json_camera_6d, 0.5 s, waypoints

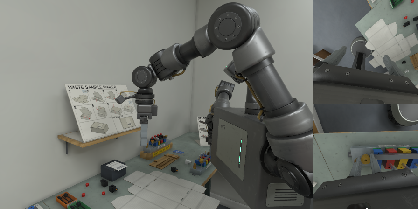R 422 367 1416, -3 99 12, -40 10 -91, 25. L -46 114 648, -3 99 12, -8 -12 99, 110. Camera 605, 3 -99 -12
{"right": {"position": [0.422, 0.367, 1.416], "rotation": [0.916, 0.079, -0.393, -0.400, 0.096, -0.912], "gripper": 0.025}, "left": {"position": [-0.046, 0.114, 0.648], "rotation": [-0.996, -0.020, -0.084, -0.081, -0.122, 0.989], "gripper": 0.110}}

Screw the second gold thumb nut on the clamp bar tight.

{"right": {"position": [0.422, 0.367, 1.416], "rotation": [0.907, 0.081, -0.414, -0.420, 0.094, -0.903], "gripper": 0.040}, "left": {"position": [-0.047, 0.114, 0.649], "rotation": [-0.996, -0.020, -0.086, -0.083, -0.122, 0.989], "gripper": 0.110}}
